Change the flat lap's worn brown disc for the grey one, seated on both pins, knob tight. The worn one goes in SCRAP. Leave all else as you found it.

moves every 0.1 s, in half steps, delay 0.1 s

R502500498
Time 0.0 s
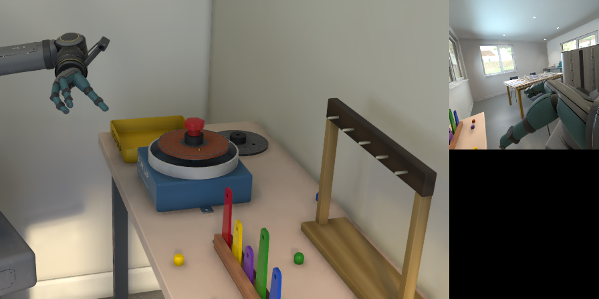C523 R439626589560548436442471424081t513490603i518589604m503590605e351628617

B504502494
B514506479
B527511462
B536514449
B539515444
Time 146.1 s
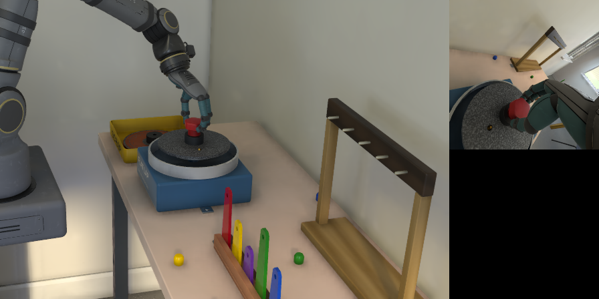C523 R491646622500600501566500425035t510515604i519563605m504563605e414566598

Rt505510499i499493499m500496499
Rt500499500i500501500m500501500
Rt501499500i500501500
Rt502498500i500502500m500502500
Rt502498500i500502500m500502500
Rt503494500i499505500m500505500
Rt502490500i499511500m500511500
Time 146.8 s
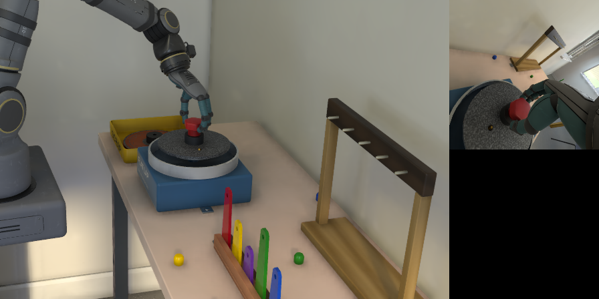C523 R491646623500600501565500424042t510513604i519566606m504567606e414566599

R502494498t502487500i499515500m500514500
R502478498t501488500i499513500m499512500
R500458498t501493500i499505500m499506500
R498444496506500494500m499501500
R494440494513500485500
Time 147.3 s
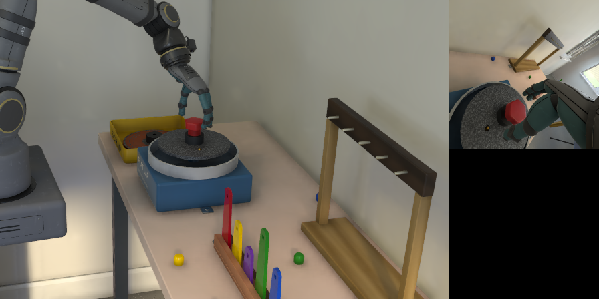C523 R491642623500600501565500424071t512498604i518582606m503582606e413566598

R491444490521500477500
R487450491524500471500
R487456491528500468500
R485458491528500468500
R485458491530500468500
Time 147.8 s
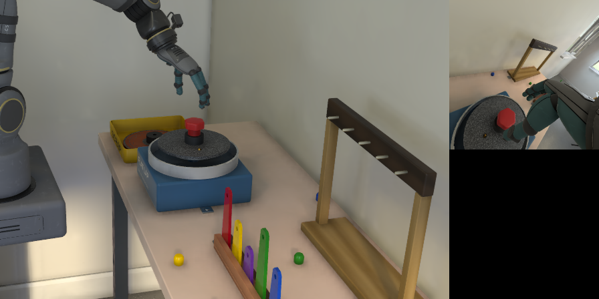C523 R489630622520596518565500424071t512498604i517581606m503581606e404561585

R485458491530500466500
R485458491530500466500
R487460491528500468500
R489464491526500470500
R490468493522500473500
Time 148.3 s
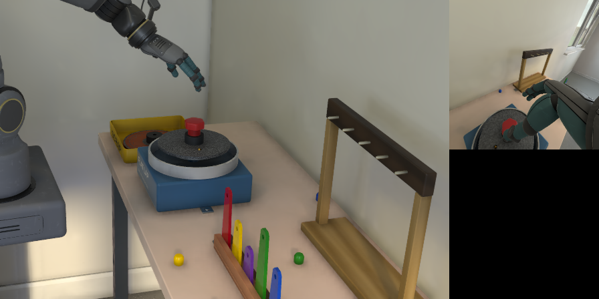C523 R486620620543581539565501424071t512498604i517581606m503581606e394561569

R492476494517500479500
R496482496513500485500
hold
hold
hold
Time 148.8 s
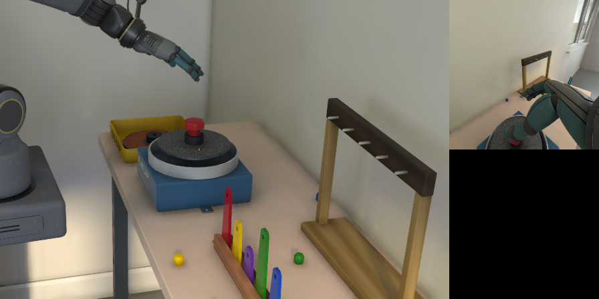C523 R485615620554570547565501424071t512498604i517581606m503581606e388562562

hold
hold
hold
R502500498
hold
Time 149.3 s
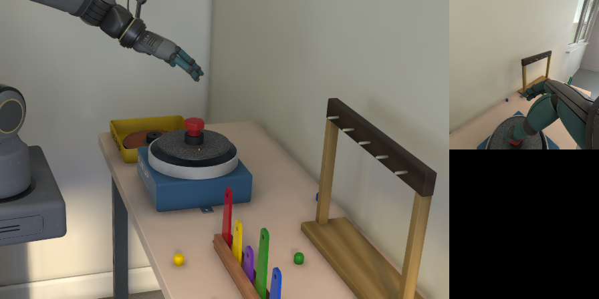C523 R485615620553570547565501424071t512498604i517581606m503581606e388562562

hold
hold
hold
hold
hold
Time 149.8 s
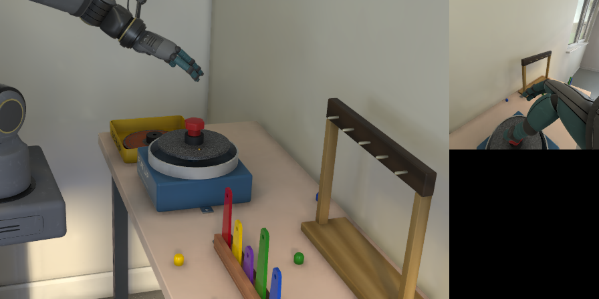C523 R485615619553570547565501424071t512498604i517581606m503581606e388562562

done
